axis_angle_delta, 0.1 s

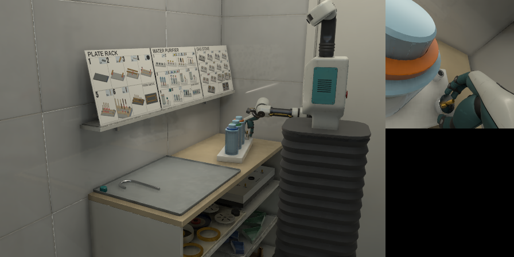R 427 -501 75, -1 0 -100, 85 -53 -1, 39, tips 17 20 125, 24 75 125, 6 73 125, -10 43 56, -22 42 51. Base. Camera -52 1721 654, 35 -91 -24, -93 -36 0

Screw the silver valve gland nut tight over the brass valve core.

position: 0.0 0.1 0.1; rotation: 0.01 -0.02 1.00 24.0; gripper: 4.0; thumb: -0.1 -0.1 0.0; index: 0.0 -0.1 0.0; middle: 0.0 0.0 0.0; ring: 0.0 -0.1 0.4; little: 0.0 -0.1 0.4
base: 0.0 0.0 0.0
